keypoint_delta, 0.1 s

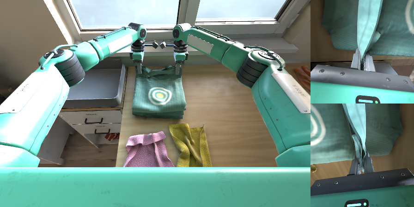R 127 519 597, -1 98 -21, 2 21 98, 9. L -90 518 602, -1 98 -20, -2 -20 -98, 8. Base. Head 0 54. Camera 1367, 0 82 58, 100 0 0

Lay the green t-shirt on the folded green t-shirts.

R500513508500502505500500496 L500513508500500504500499496 B500500500
